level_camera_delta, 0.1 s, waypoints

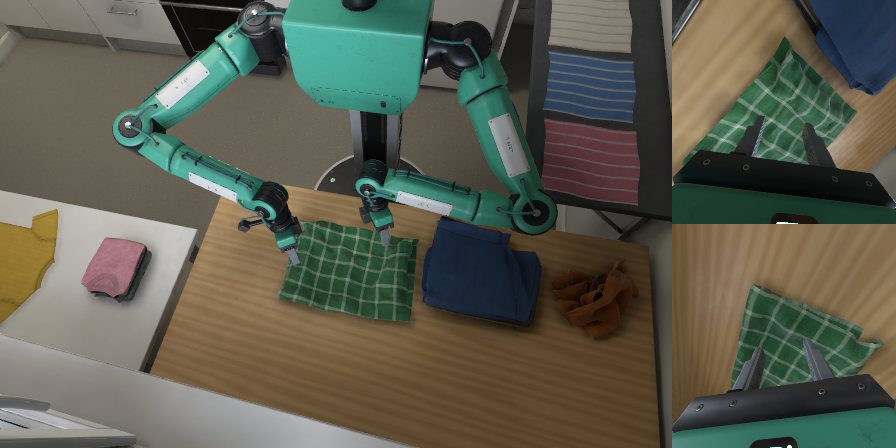R -222 1084 443, 10 96 -26, -32 28 91, 52. L 23 1091 490, 10 96 -27, 31 -29 -90, 52. Base. Camera 1984, -9 90 43, 100 9 0

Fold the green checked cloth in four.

R537500454509461506500 L474500512509462506500 B500500500
